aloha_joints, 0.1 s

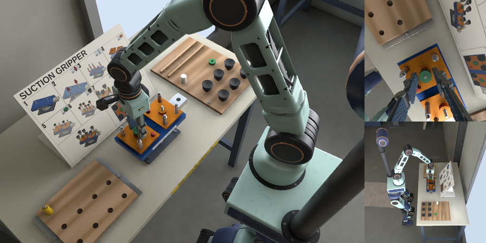R joints -7 25 2 117 -1 38 -61, 453 60 937, 0 0 -100, 94 -34 0, 38. Torso joints 383. Base. Camera 43 483 1794, 29 -50 -82, -86 -51 0
[-0.118, 0.432, 0.029, 2.040, -0.022, 0.665, -1.063, 0.27, 0.383, 0.000, 0.000, 0.000]

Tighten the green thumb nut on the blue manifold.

[-0.015, 0.436, 0.149, 2.041, -0.101, 0.667, -1.466, 0.27, 0.383, 0.000, 0.000, 0.000]
